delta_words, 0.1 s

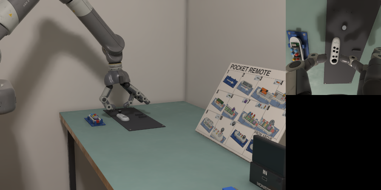R -107 356 1557, 8 100 3, 91 -8 41, 35, tips 0 -30 158, 30 122 159, 0 28 161, -30 125 157. Camera 404, 0 19 98, 100 1 0

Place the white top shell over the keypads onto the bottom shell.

R right 8 down 14 away 8 cw 2 close 1t500500500i500503497m500500500r500499501
